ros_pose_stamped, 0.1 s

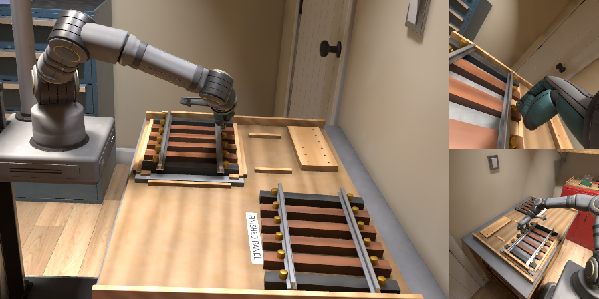R 486 -45 83, 3 28 -96, 34 90 27, 0, tips 18 37 67, 14 41 105, 5 37 63. Base. Camera 421 -1274 578, 5 91 -41, 100 -3 6
pose: {position: {x: 0.4862, y: -0.0451, z: 0.0830}, orientation: {x: -0.175, y: -0.974, z: -0.142, w: 0.012}}
gripper: {position: 0.0000}
thumb: {thumb_x: 0.0180, thumb_y: 0.0368, thumb_z: 0.0675}
index: {index_x: 0.0145, index_y: 0.0406, index_z: 0.1047}
middle: {middle_x: 0.0052, middle_y: 0.0368, middle_z: 0.0629}
base: {forward: 0.0000, left: 0.0000, turn_left: 0.000}

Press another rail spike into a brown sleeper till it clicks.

pose: {position: {x: 0.4862, y: -0.0449, z: 0.0825}, orientation: {x: -0.174, y: -0.974, z: -0.142, w: 0.012}}
thumb: {thumb_x: 0.0179, thumb_y: 0.0373, thumb_z: 0.0676}
index: {index_x: 0.0149, index_y: 0.0397, index_z: 0.1047}
middle: {middle_x: 0.0055, middle_y: 0.0369, middle_z: 0.0633}
base: {forward: 0.0001, left: 0.0002, turn_left: 0.000}
